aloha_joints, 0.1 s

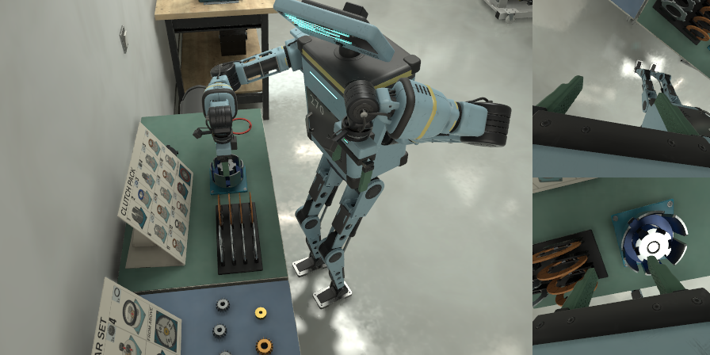R joints 84 17 -74 92 77 -102 91, 450 -45 148, 0 -1 -100, -33 -94 1, 77. L joints 20 125 17 110 133 -101 26, 276 408 445, 0 0 -100, 0 -100 0, 110. Torso joints 513. Base. Camera 785 1026 1217, -29 -64 -71, -90 43 -1
[0.342, 2.179, 0.292, 1.921, 2.321, -1.769, 0.462, 1.00, 1.472, 0.299, -1.295, 1.606, 1.336, -1.780, 1.591, 0.70, 0.513, 0.000, 0.000, 0.000]

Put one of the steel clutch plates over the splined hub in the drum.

[0.343, 2.180, 0.293, 1.921, 2.322, -1.769, 0.463, 1.00, 1.495, 0.249, -1.287, 1.553, 1.340, -1.793, 1.589, 0.70, 0.513, 0.000, 0.000, 0.000]
